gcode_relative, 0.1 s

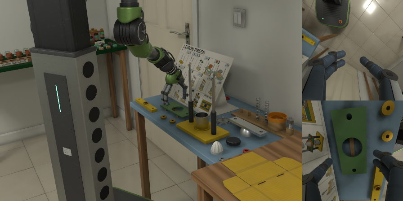R 363 -211 64, -1 -2 -100, -91 42 0, 92, tips 0 -55 145, 12 54 147, -12 54 147. L 303 350 342, 0 0 -100, -7 100 0, 32, tips 0 25 146, 12 -24 146, -12 -24 146. Base. Camera -1086 -1071 732, 76 53 -37, 55 -83 -7

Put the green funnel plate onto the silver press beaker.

T1 G91 G1 X0.3 Y0.1 Z-9.0 A0.0 B0.0 C0.0 S93.1
T2 G91 G1 X0.5 Y0.1 Z-0.3 A0.0 B0.0 C0.0 S32.2
